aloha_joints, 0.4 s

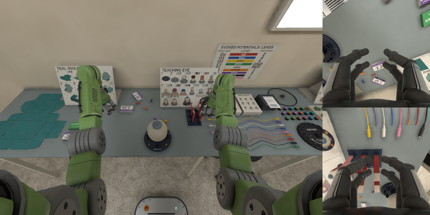R joints 13 27 41 34 140 130 -59, 621 -290 125, 0 12 -99, -100 -1 0, 23, tips 19 -20 147, 18 19 146, -18 19 147, -18 -19 147. L joints 14 17 62 31 124 142 -7, 589 323 192, 0 0 -100, 46 89 0, 33, tips 18 24 147, 18 -25 146, -18 -24 147, -18 25 146. Torso joints 803. Base. Head 0 50. Camera 113 0 785, 64 0 -77, 0 -100 0
[0.243, 0.297, 1.089, 0.542, 2.166, 2.487, -0.119, 0.26, 0.018, 0.024, 0.147, 0.018, -0.025, 0.146, -0.018, -0.024, 0.147, -0.018, 0.025, 0.146, 0.224, 0.469, 0.719, 0.589, 2.443, 2.265, -1.027, 0.18, 0.019, -0.020, 0.147, 0.018, 0.019, 0.146, -0.018, 0.019, 0.147, -0.018, -0.019, 0.147, 0.803, 0.000, 0.000, 0.000, 0.001, 0.873]

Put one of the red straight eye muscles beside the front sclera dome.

[0.243, 0.298, 1.088, 0.542, 2.166, 2.486, -0.119, 0.26, 0.018, 0.024, 0.147, 0.018, -0.025, 0.146, -0.018, -0.025, 0.146, -0.018, 0.024, 0.146, 0.224, 0.469, 0.718, 0.589, 2.444, 2.264, -1.026, 0.11, 0.019, -0.015, 0.147, 0.018, 0.015, 0.146, -0.018, 0.014, 0.147, -0.018, -0.014, 0.147, 0.803, 0.000, 0.000, 0.000, -0.002, 0.873]
